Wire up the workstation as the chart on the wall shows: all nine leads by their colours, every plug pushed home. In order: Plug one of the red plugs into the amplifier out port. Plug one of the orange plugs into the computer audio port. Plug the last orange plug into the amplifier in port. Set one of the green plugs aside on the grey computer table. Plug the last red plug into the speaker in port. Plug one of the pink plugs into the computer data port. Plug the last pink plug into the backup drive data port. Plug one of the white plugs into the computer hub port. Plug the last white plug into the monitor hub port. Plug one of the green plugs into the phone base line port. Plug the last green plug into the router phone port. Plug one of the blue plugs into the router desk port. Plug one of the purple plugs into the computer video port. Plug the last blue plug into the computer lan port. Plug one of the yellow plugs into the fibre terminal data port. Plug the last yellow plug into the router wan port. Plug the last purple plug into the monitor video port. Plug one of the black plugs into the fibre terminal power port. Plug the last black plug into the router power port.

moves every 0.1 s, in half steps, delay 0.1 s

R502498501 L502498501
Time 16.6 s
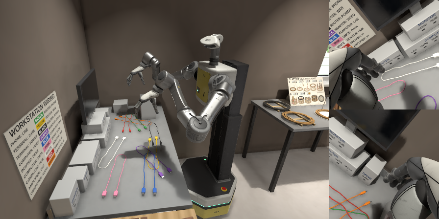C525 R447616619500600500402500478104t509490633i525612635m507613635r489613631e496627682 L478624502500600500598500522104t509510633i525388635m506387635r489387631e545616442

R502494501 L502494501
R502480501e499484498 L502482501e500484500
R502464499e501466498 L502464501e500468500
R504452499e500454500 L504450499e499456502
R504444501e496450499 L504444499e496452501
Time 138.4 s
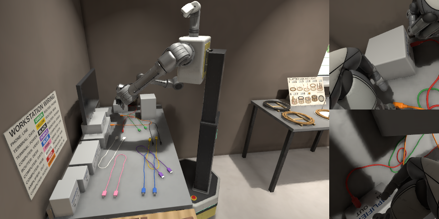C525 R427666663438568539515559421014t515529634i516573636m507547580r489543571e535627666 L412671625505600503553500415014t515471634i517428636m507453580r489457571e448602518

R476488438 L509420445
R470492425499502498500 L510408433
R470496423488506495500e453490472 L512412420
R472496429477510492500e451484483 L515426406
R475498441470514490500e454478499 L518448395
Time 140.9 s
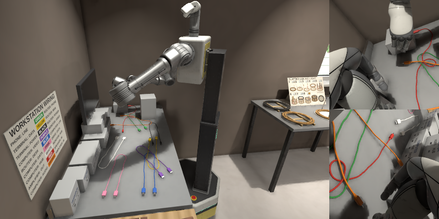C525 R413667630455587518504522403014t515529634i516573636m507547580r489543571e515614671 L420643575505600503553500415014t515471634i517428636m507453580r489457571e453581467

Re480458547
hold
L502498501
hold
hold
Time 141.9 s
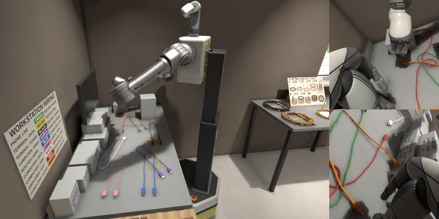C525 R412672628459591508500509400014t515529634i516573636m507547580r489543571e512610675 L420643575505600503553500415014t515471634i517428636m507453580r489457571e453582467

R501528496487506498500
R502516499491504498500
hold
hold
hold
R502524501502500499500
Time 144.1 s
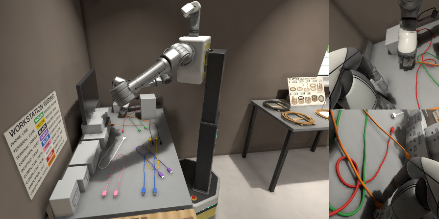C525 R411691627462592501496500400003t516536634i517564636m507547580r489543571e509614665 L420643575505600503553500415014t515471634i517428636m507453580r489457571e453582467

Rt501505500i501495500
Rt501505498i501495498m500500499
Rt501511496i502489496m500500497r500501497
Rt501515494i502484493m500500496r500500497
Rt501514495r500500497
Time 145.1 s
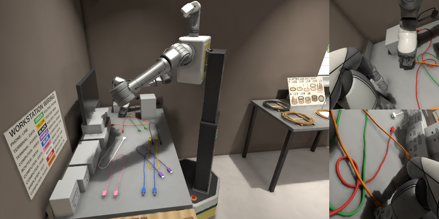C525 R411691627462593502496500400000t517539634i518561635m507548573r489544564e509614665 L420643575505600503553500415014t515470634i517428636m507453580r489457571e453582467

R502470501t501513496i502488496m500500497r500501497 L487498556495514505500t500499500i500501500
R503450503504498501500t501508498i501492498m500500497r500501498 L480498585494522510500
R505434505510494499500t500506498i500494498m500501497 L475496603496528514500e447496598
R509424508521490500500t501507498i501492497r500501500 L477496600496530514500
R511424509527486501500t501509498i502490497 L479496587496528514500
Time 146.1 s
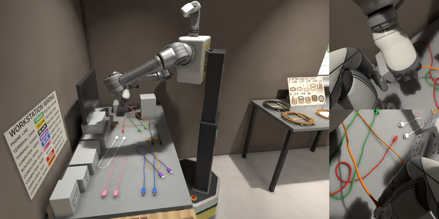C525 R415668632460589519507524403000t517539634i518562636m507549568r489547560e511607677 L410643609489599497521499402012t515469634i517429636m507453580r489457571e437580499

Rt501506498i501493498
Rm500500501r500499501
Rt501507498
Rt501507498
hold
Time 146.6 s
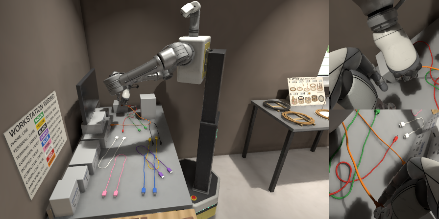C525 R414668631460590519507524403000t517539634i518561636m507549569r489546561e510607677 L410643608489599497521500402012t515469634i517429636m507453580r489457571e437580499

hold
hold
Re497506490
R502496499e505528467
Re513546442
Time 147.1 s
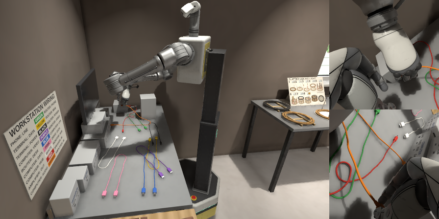C525 R414668632460589519507524403001t516538634i518562636m507549569r489546561e511608677 L410643608489599497521500402012t515469634i517429636m507453580r489457571e437580499

Rt501508498i501491497e513548430
R502500499t501510497i501490496e510542424
Rt502512496i502488495m500500499e504538420
Rt502514496i502487495r500501499e501530416
Rt502515495i502486495e498518436
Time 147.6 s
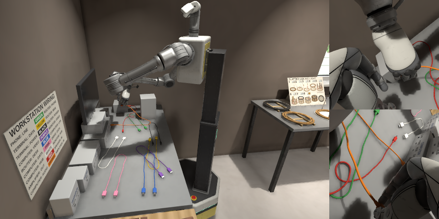C525 R414668632460590518507523403001t517538634i518561635m507549568r489546561e515620659 L410643608489599497521500402012t515469634i517429636m507453580r489457571e437580499

R504498499t502515495i502485494
Rt502513496i502487495
Rt501508497i501491497
Rt501506498i501494498
Rm500500501r500499501 L503498503
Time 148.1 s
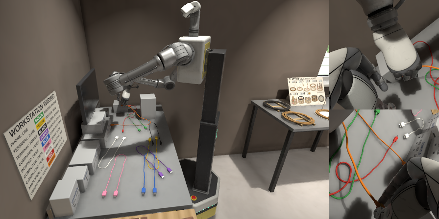C525 R414668632460590519507524403001t516538634i517561635m507549568r489547560e515623651 L410643608489599497521500402012t515469634i517429636m507453580r489457571e437580499

R510490512506498500500e499496517 L496498524499510504500
R520482526515494502500e506492542 L486498554499522511500
R532484545522490504500e517488568 L479500587500532515500
R543488563524488504500t501508498i501492497e528486577 L475502611499540519500
R549494571517492501500t501509498i501491497 L473512618502544520500
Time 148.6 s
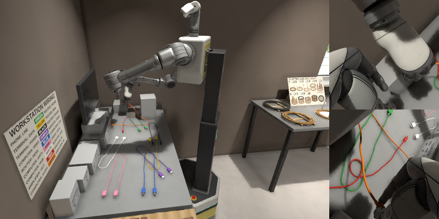C525 R420665641456585530512538409001t516538634i517562635m507549569r489546561e520621664 L405644626479598500498500400012t515469634i517429636m507453580r489457571e433576517

R549498571t502511497i502489496m500500499 L472524614504542522500
R545502564t502512497i502487496r500501499 L475542596505536519500
R539506556t502513496i503486495 L480556574504530515500
R530514541t502515495i503484494 L484556554503522512500
R517520524t502514495 L490546538505514509500
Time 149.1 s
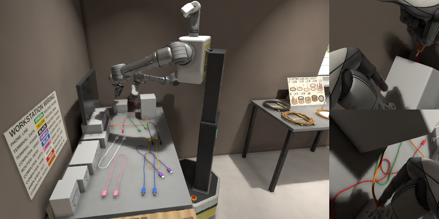C525 R431666656455584531513541410000t517539634i518562636m507549568r489547560e530621674 L398655649467594510468500405012t515469634i517429636m507453580r489457571e435574543

R509516510t502512496i502485495 L497544520504508505500
Rt501511496i501487495 L501548504
Rt501506498i501492497 L503542497
Rt501505498 L505536495
Ri501493498m500500501r500499501 L505526495
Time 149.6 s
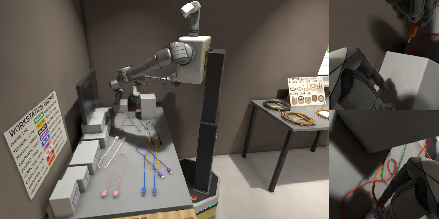C525 R432669659456584531514541410001t517538634i517562635m507549568r489547560e533622676 L396667654465593514463500407012t515469634i517429636m507453580r489457571e443582555

L505520496
L503508497
hold
Li500498500
hold
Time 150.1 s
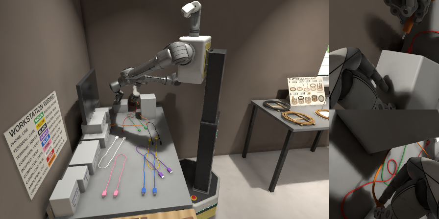C525 R432669659456584531513541410001t517538634i517562636m507549569r489546561e533622675 L397670654465593514463501407012t515470634i517430635m507453580r489457571e446584558

Li499497501
Lt500498500i500501500
Lt501492499i501507499m500500498r500499498
R498500499 Lt501486497i502512497m500500496r500500497
Lt501488497i502511497r500500497
Lt501492498i501505499m500500497r500500497
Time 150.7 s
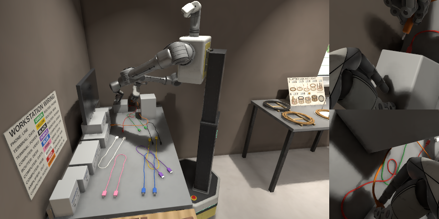C525 R432669659456584531514541410001t517538634i517562636m507549569r489546561e532621675 L396670653465593514464500407003t516466633i518440633m507453577r489457568e446584558

R499498498 Lt499504501i498489503m500500502r500500503
Lt499506501
Lt499506501i498490502
Lt499506501i498490502m499500502
Li498489502
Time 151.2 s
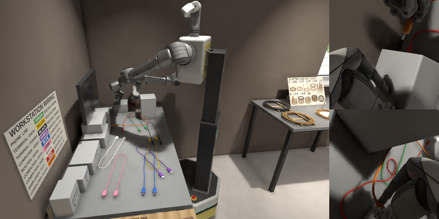C525 R432669658456584531513541410001t517538634i517562636m507549569r489546561e532621675 L396670654465593514464500407008t515468634i517435634m507453579r489457571e446584559

Li498489502m500500501
Li498488502
R500508500500496500500 Lt499505502
R498532499500492500500 Lt499506502i499488502
R493552498499488502500 Li499489502
R493558498499486502500t501506499i502491497r500500501
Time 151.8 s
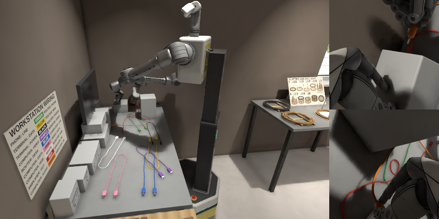C525 R431675658454584529518541410001t517538634i517562636m507549569r489546561e532622675 L397670654465593514464500407013t515469634i516427635m507453580r489457571e446584558

R496552499501488502500t501508498i502489496e490504486 Lt499506501
R496542499501490502500t501510498i502488496r500500499 Li499494501
R498532499500492500500t502512496i502487495m500500499
R495518497t502514496i502486495r500501499
R495508497500498500500t502513496i502487495 Lt499507501i500495501
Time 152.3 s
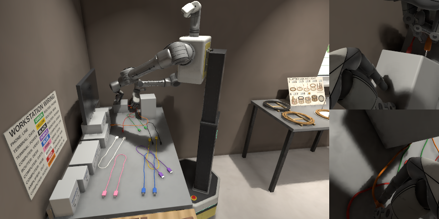C525 R430686658451584525525541412001t517538634i518561635m507549568r489546561e530622673 L396670654465593514464500407013t515469634i516427636m507453580r489457571e446584558

Rt501507498i501491497
Rt501506499i501493498 Li500496501
Rm500500501r500499501
Rt501507498
Li500496501
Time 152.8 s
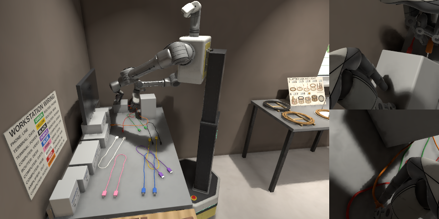C525 R429686658451583524526541412001t516538635i517562635m507549568r489546561e529622672 L397670654465593514464500407013t515470634i516427636m507453580r489457571e446584558

hold
L502508493i500497501
hold
hold
R500500500499502504500t501508498i501491497 Li500497501
R499500498498504507500t501512496i502487495
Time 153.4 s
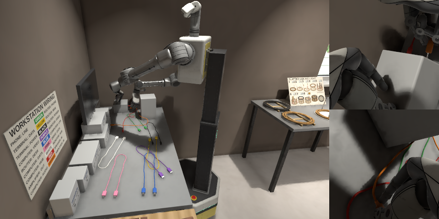C525 R429686658450583524525541412001t516538634i517562635m507549569r489546561e530622672 L397670654465593514464501407013t515470634i516428636m507453580r489457571e446584558

R499500498498506507500r500501499
R499498498500506506500t501513496i502487495m500500499 Lt499506500i500497500
Rt501513496
Li500498500
hold
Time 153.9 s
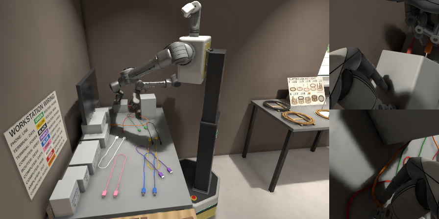C525 R429686658447581526520541411001t516538634i517561635m507549568r489547561e532623672 L397670654465593515463501407015t515472634i516428635m507453580r489457571e446584558

Lt499504501
hold
R498500499498500501500 Lt499503501
R495502497
R493500496 Li500499501
R491498496 Li501499501
R491498498 Lt500502501
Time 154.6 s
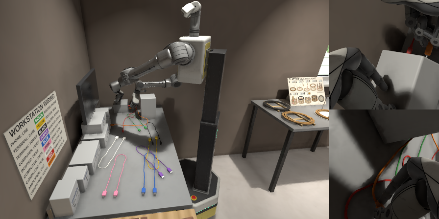C525 R427686657447581525520540411001t516538634i517561635m507549568r489547561e531623671 L397670654465593514463501407015t515472634i516428636m507453580r489457571e446584558

R493498498
R495498497501500502500 Li501499500
R498500499t502514496i503486495
Rt502517494i503483493 Lt500501500i501500500
Rt502520493i503480492 Li500501500
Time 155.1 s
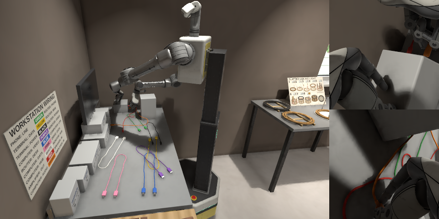C525 R427686657447581525519541411000t517538634i518561635m507549568r489547561e531623671 L396670654465592514464501407015t515471635i516427636m507453580r489457571e446584558

Rt503525490i504475488
R498500499t504530487i506470485
R496500499t504532485i506468483 Lt500499500
R491500498t504532486i506468483 Li500501500
R489500497t504531486
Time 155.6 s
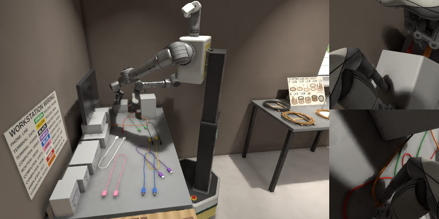C525 R426687658447581525519541411000t517539634i518561635m507549568r489547561e530623671 L397670654465592514463500407015t515471635i516428636m507453580r489457571e446584558

R484500496t504531486 Li500502500
R484500494t504531486 Lt500498500i501502500
R481498493500500500500t504531486
R477498494t504531486 Li501502500
Rt504532485i506469484
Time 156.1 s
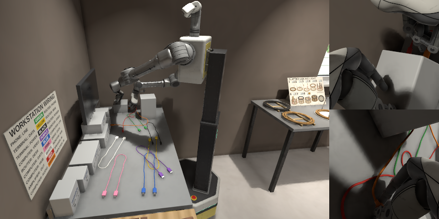C525 R425687657448581526519540411000t517540634i518561635m507549568r489547561e528622670 L397670654464592514463500407015t515472635i516428636m507453580r489457571e446584559

Rt504532485 Lt501497500
R495500497t504532485 Lt501497499
R499500498t504532485 Lt501497499i501503499
R501500498t504532485 Lt501496499
R503500497t504532485
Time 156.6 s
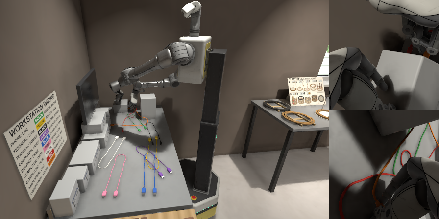C525 R424686657447581525519541411000t517539634i517561635m507549568r489547561e527622670 L397670654465592515463501407014t515471634i516428636m507453580r489457571e446584558

R503500497t504532485
Rt504533485
Rt504533485 Li501505499
Rt504533485
Rt503525490i505476489
Rt501509497i502491497
Rt500499500i500501500 Lt501496499i501506499
hold
R502500499i500501500
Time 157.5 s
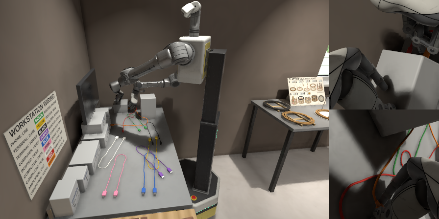C525 R424686657447581525519541411002t516537634i517562635m507549568r489547561e528622670 L396670654465593514464501407014t515471634i516428635m507453580r489457571e446584558

Rt500500499
Rt500498500i500503500 Li501506500
Rt499494500i499507500m500499503r500499503 Lt501495500i501507500
Rt499492500i499509500m500497505r500499505
Rt499495500i499506500m499499508r500499506 Lt500501500
Rm499500505r500499506 Lt499503500
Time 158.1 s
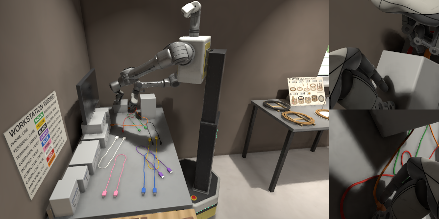C525 R424687657447581525519540411013t515530634i517571635m507546572r489546564e528622671 L397670654465593515463501407009t516467634i516430636m507453580r489457571e446584558

Rm500500503r500498505 Lt499504500i501504498
Rt500501500m500500502r500498504
Rm500500502 Lt500501500
R501496498m500500502 L502504491t500501501
R506484498m500500502 L502492491
